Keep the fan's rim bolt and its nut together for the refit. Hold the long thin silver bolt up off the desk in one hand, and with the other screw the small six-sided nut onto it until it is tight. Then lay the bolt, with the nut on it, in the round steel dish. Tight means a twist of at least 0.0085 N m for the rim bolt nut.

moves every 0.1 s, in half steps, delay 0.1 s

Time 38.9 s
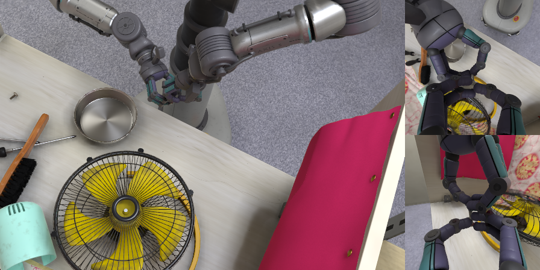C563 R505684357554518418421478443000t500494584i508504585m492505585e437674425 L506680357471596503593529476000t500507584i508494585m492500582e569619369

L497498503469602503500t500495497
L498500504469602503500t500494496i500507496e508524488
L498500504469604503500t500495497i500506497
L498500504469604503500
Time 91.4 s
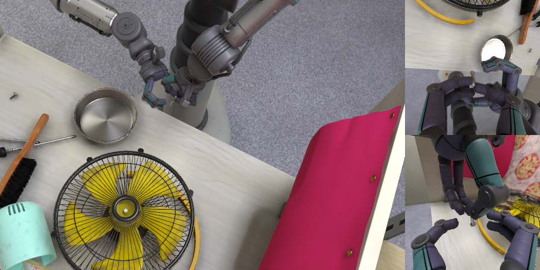C563 R506684357554518418421478443034t500477584i508522585m492522585e437674425 L507681359470595503410471533000t500507584i508495586m492499584e555605381

hold
hold
hold
hold
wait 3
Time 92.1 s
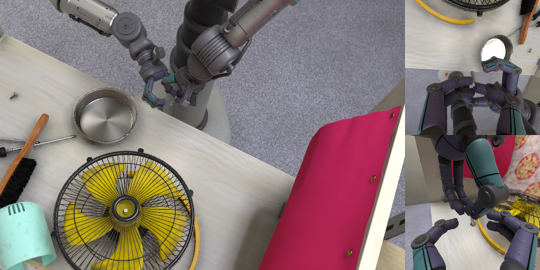C563 R506684357554518418421478443034t500477584i508522585m492522585e437674425 L507681359470595503410471533000t500507584i508495586m492499584e555605381

hold
hold
hold
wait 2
Lt500498499i500504497
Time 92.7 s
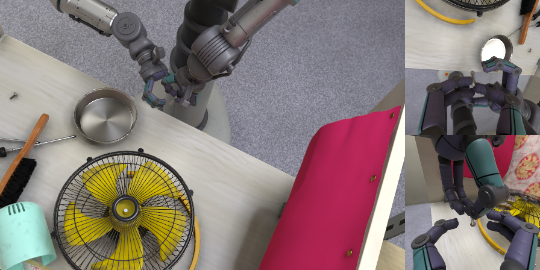C563 R506684357554518418421478443034t500477584i508522585m492522585e437674425 L507681359470595503410471533000t500507584i508495586m492499584e555605381

hold
hold
hold
hold
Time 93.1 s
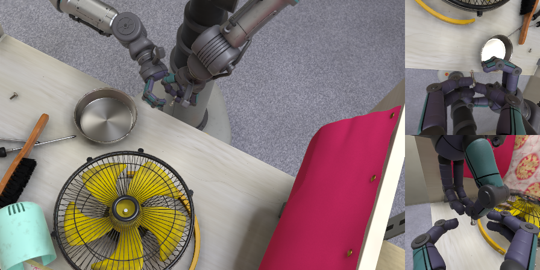C563 R506684357554518418421478443034t500477584i508522585m492522585e437674425 L507681359470595503410471533000t500507584i508495585m492499584e555605381

hold
hold
hold
hold
hold
